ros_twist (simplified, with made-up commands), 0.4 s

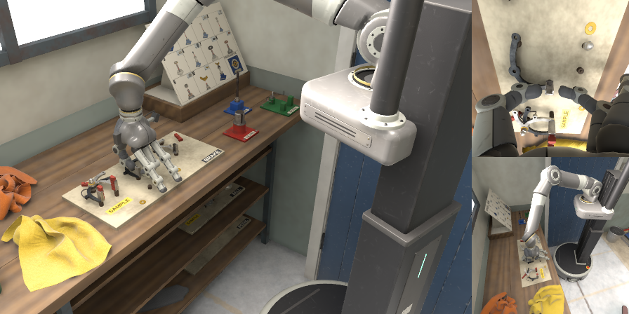R 507 423 39, 0 0 -100, -95 -30 0, 28, tips 0 -27 158, 30 124 157, 0 25 160, -30 124 157. Base. Camera -490 849 768, 66 -52 -54, -61 -80 2

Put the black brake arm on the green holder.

twist: {linear: {x: 0.001, y: 0.001, z: -0.001}, angular: {x: 0.00, y: 0.00, z: 0.00}}
gripper: {position: 0.018}
thumb: {thumb_x: 0.000, thumb_y: 0.011, thumb_z: 0.001}
index: {index_x: 0.000, index_y: 0.000, index_z: 0.000}
middle: {middle_x: 0.000, middle_y: -0.012, middle_z: 0.001}
ring: {ring_x: 0.000, ring_y: 0.000, ring_z: 0.000}
cmd_vel: {linear: {x: 0.000, y: 0.000}, angular: {z: 0.000}}
